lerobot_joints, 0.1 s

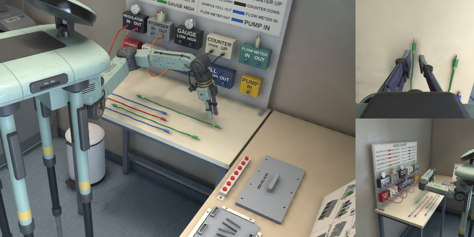R joints -31 98 77 105 -93 -84 -3, 719 -238 76, 20 -24 -95, -94 -32 -12, 20. Torso joints 617. Base. Camera -470 -1131 984, 62 57 -54, 71 -70 8
{"j1.pos": -31.2, "j2.pos": 97.5, "j3.pos": 77.4, "j4.pos": 105.0, "j5.pos": -93.0, "j6.pos": -83.7, "j7.pos": -2.9, "grip.pos": 16, "t1.pos": 616.8, "forward.pos": 0.0, "left.pos": 0.0, "turn_left.pos": 0.0}

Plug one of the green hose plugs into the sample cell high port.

{"j1.pos": -28.8, "j2.pos": 97.6, "j3.pos": 78.5, "j4.pos": 102.4, "j5.pos": -92.7, "j6.pos": -82.4, "j7.pos": 1.4, "grip.pos": 16, "t1.pos": 616.5, "forward.pos": 0.1, "left.pos": 0.0, "turn_left.pos": 0.0}
